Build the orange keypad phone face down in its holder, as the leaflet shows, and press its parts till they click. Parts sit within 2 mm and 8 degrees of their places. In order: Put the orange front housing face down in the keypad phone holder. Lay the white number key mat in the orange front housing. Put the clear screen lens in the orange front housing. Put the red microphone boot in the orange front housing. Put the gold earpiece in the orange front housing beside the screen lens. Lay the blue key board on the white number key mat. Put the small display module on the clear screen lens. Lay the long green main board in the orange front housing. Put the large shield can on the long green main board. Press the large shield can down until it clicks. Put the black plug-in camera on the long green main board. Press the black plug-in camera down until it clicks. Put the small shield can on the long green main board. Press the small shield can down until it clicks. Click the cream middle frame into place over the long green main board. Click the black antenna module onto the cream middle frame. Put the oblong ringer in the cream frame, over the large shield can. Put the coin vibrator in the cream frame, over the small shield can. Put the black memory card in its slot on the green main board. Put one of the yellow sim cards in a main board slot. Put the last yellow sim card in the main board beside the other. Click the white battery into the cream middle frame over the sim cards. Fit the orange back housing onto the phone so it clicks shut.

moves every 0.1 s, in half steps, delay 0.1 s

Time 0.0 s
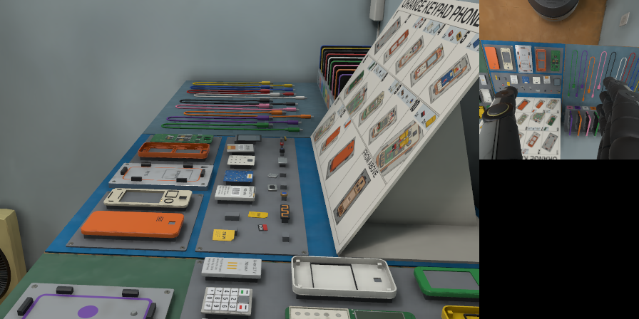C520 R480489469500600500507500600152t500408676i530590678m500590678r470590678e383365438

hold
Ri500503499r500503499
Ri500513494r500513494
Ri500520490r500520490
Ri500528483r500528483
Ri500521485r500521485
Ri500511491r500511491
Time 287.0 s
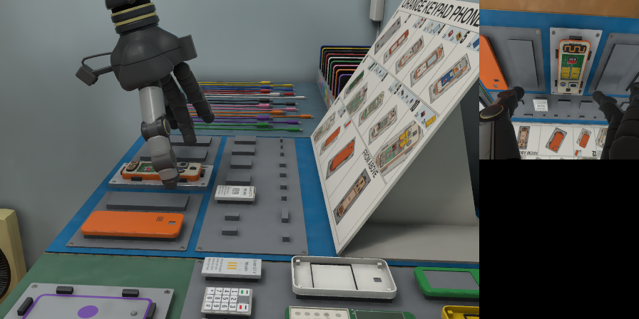C520 R479557416525597498506500600127t500423677i530624657m500573678r470621660e403390417

R525498487500500508500t500506499m500489500
R525498485500500508500t500506499m500489500e502524460
R525500485503500510500t500507500m500489500e502526462
R525498485502500508500t500508500m500489500e505524472
R523500487500500508500t500509500m500489500e507524479
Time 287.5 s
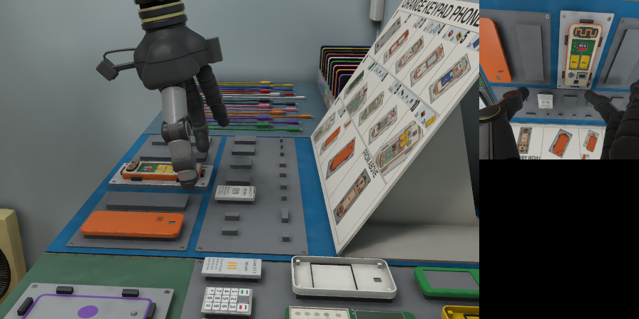C520 R485557412517598499506499600101t500432676i530624657m500556678r470621660e404396408

R525498485500500508500t500509500m500489500e507524481
R525498485501500510500t500509500m500488500e510526485
R525498485500500508500t500509500m500488500
R525498487500500508500t500509500m500488500
R523500485500500508500t500509500m500488500
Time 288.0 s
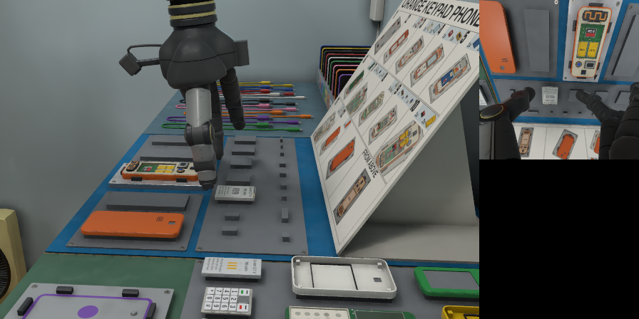C520 R491556409509600500506500600072t500444676i530624657m500539678r470621660e407402404

R525500485500500508500t500509500m500488500
R525500485500500508500t500510500m500488500
R525498485500500508500t500511500m500490500
R522498488500500508500t500512500m500495500
R514500492t500512500m500496500
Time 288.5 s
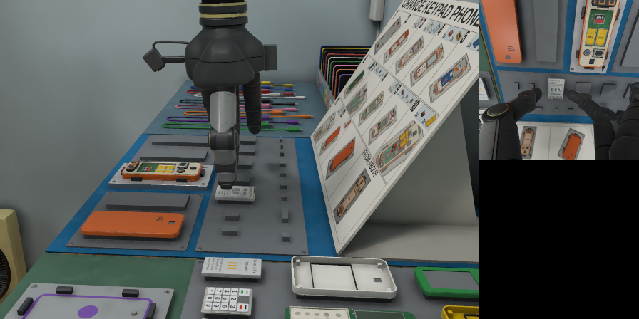C520 R497556405502600500506500600044t500457676i530624657m500524678r470621660e409408403

R509500495501500502500t500512500m500498500
R505500496501502502500t500512500
Rt500503499m500495499
Rt500512496i500496504m500480492r500501499
Rt500503500i500501500m500501500r500504496
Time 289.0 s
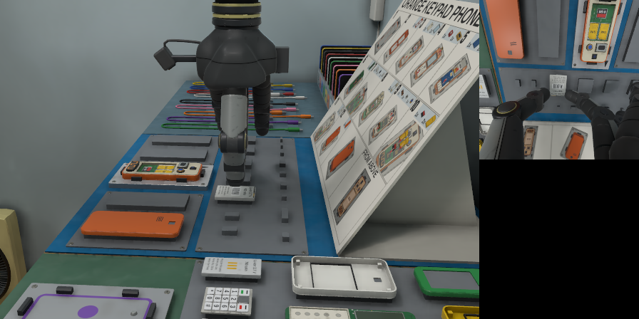C520 R499556404500600500507500600020t500472675i530624657m500515676r470621661e411411402

Rt500503501r500504496
Rt500501502
hold
hold
hold
R500508500
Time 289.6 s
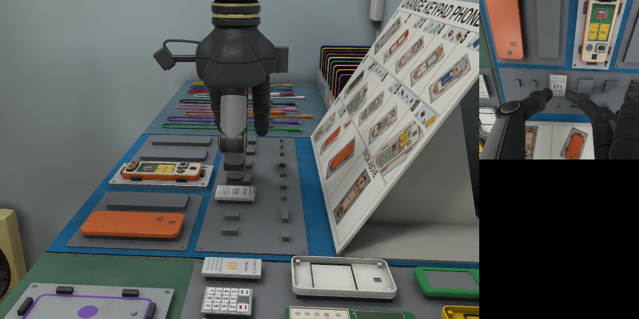C520 R499556404500600500507500600022t500476676i530623658m500521678r470620661e411411403

R500518500500498500500
R500524500
R500522500
R501516502
R501512502
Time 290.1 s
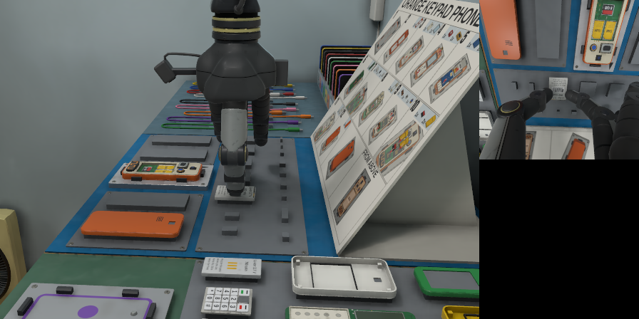C520 R499561404500600500506500600022t500476676i530623658m500521678r470620661e413414402

R500506500
R498504499
hold
R500500500
hold
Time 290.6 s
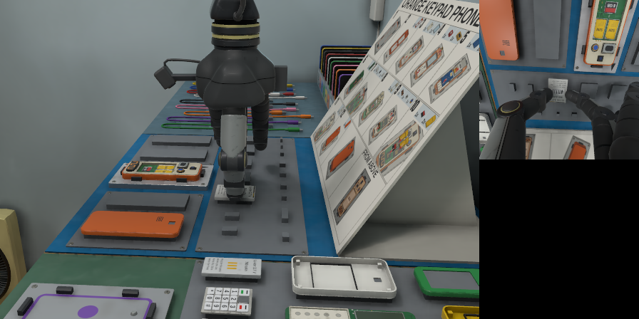C520 R499562404500600500506500600022t500476676i530623658m500521678r470620661e413415402

hold
Rt500503499m500499500
Rt500506499m500496500
Rt500506500
Rm500496500
